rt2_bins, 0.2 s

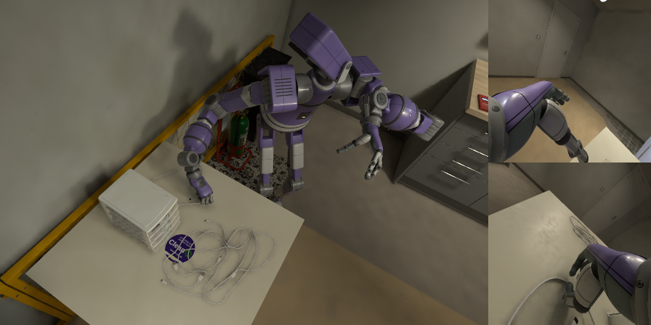R 250 -503 8, 16 -11 -98, 84 54 7, 6, tips 17 32 106, 18 63 108, 7 43 74, -10 40 66. L 467 -56 499, 34 -75 -57, -92 -40 -1, 96, tips 15 12 123, 21 -106 124, 4 -106 125, -13 -107 122. Camera 902 -626 1231, -54 24 -80, 25 96 12

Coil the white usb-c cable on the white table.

0 129 127 123 128 128 128 238 128 128 128 128 128 128 128 128 128 128 128 128 128 128 128 128 128 128 0 128 128 128 128 128 128 128 128 128 128 128 128
